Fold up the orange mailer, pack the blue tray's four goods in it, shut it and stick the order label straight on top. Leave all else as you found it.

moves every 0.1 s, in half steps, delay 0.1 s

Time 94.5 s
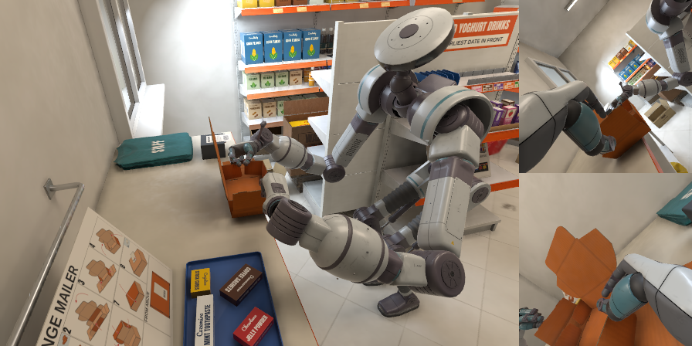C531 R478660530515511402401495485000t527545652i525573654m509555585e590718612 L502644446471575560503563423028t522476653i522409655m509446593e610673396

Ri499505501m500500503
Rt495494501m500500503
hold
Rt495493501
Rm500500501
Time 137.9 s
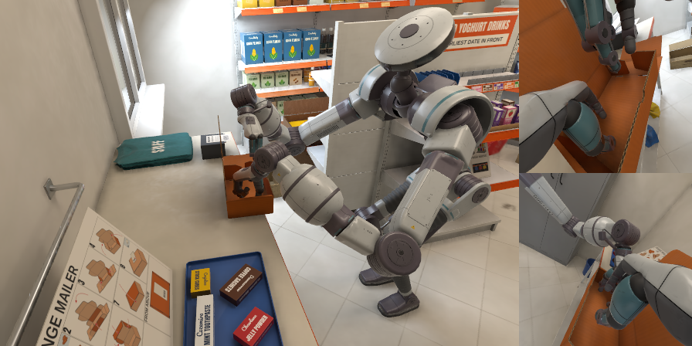C531 R493648514503598480514480403027t521525653i522591655m509554593e535676611 L486674487500600501583501444026t522474653i522410655m509446593e587668408

R498556486
R496536494 Li499499500
R497518496
Lt501504502
R496498500
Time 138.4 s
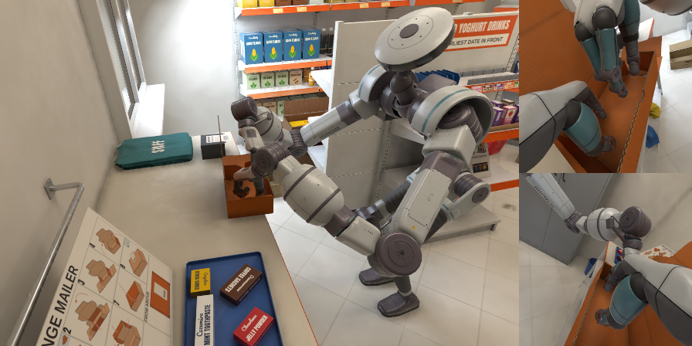C531 R494658510503598480515480403027t521525653i522591655m509554593e538680612 L486673487499600501583501444026t522474653i522410655m509446593e588668408

R495480504
R494458508
R494444512498500499500
R492442520496500500500 Lt501506501
R484440539487500503500 Lt501506500
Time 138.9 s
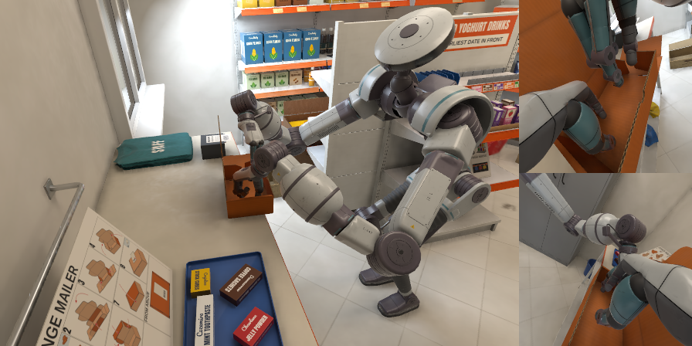C531 R493650512503598480515479403027t521525653i522591655m509554593e536677612 L486673487500600501583500444025t522473654i522410655m509446593e587668408

R479438559479500505500
R474448577474498507500
R470462590470498507500 Li499499500
R463480602468498506500e538532544 Lt501506501
R458496609466496505500
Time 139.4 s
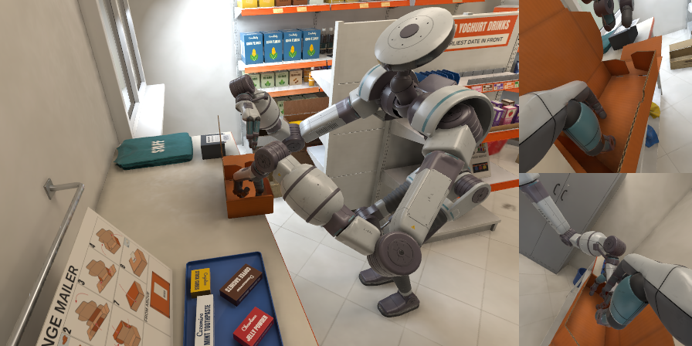C531 R489635527498592462517463409027t521525653i522591655m509554593e538676620 L486673487500600501583501444026t521474653i522410655m509446593e587668408

R458522604468496506500
R460546596472496506500
R463564589477496506500
R465566581481496506500
R476546551489498503500
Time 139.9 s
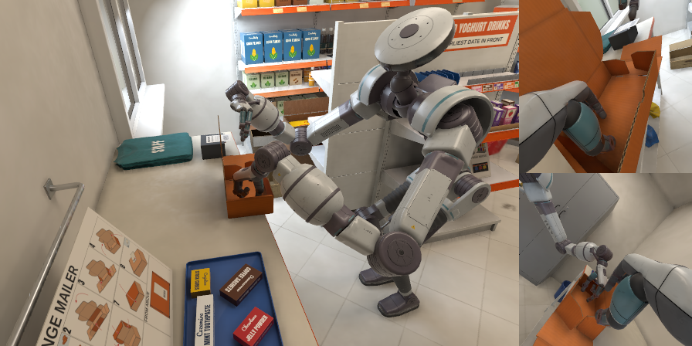C531 R480639552494578438523441423027t521525653i522591655m509554593e550687629 L486673487500600501583501444026t521474653i522410655m509446593e587668408

R488522519 Li499499499
hold
hold
hold
hold
